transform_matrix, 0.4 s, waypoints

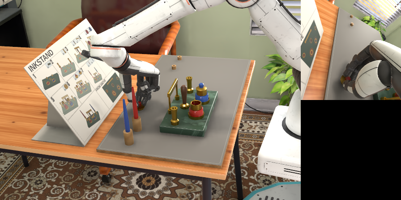R 612 83 785, 0 0 -100, -25 -97 0, 7, tips 21 51 177, 34 79 178, 9 78 178, -14 57 91, -30 56 82. Camera -6 1199 1513, 40 -77 -50, -91 -41 -8
matrix: 0.967 -0.253 -0.004 0.612 -0.253 -0.967 0.001 0.083 -0.004 0.000 -1.000 0.785; gripper: 0.007; thumb: 0.021 0.051 0.177; index: 0.034 0.079 0.178; middle: 0.009 0.078 0.178; ring: -0.014 0.057 0.091; little: -0.030 0.056 0.082

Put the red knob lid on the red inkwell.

matrix: 0.967 -0.254 -0.004 0.606 -0.254 -0.967 0.001 0.084 -0.004 0.000 -1.000 0.825; gripper: 0.000; thumb: 0.022 0.055 0.175; index: 0.033 0.075 0.177; middle: 0.009 0.075 0.177; ring: -0.014 0.057 0.086; little: -0.029 0.057 0.078
